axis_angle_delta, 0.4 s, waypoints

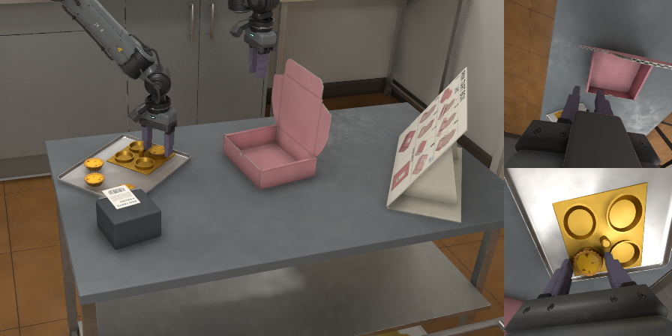R 54 -213 32, 0 0 -100, -100 -2 0, 60. L 242 5 240, 0 0 -100, 84 -54 0, 30. Base. Camera 1051 -1632 1006, -38 77 -51, 88 47 6

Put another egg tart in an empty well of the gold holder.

right position: -2.5 -3.6 3.4; rotation: -0.02 -0.32 -0.95 0.5; gripper: 6.3
left position: 0.0 0.0 0.0; rotation: 0.95 0.31 0.11 0.2
base: 0.0 0.0 0.1
